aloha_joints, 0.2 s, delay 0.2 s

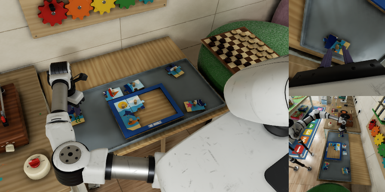R joints -62 95 93 85 84 88 37, 782 196 776, -1 -1 -100, -86 -50 1, 32. Torso joints 501. Base. Camera 94 321 1635, 53 -37 -76, -55 -83 2
[-1.088, 1.659, 1.622, 1.483, 1.470, 1.532, 0.652, 0.30, 0.501, 0.000, 0.000, 0.000]

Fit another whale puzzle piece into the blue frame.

[-1.087, 1.632, 1.648, 1.487, 1.495, 1.503, 0.647, 0.30, 0.501, 0.000, 0.000, 0.000]
